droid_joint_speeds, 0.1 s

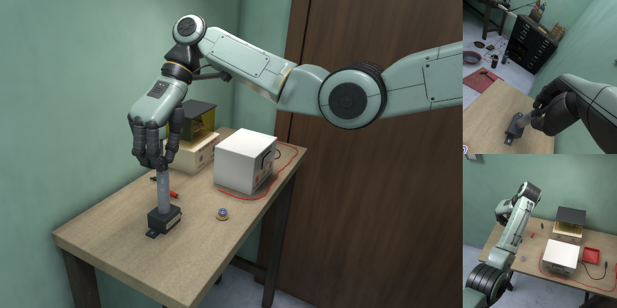R joints 1 58 47 38 -101 -80, 768 115 170, 0 0 -100, 2 100 0, 17, tips 19 37 149, 32 74 150, 9 73 151, -14 51 67. Torso joints 667. Camera 359 542 484, 44 -77 -45, -85 -52 6

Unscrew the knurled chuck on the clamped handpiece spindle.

[0.01, -0.35, 0.73, -0.12, 0.16, 0.85, 0.79, 0.000, 0.000, 0.000, 0.000, 0.000, 0.000, 0.000, 0.000, 0.000, 0.000, 0.000, 0.000, 0.000]
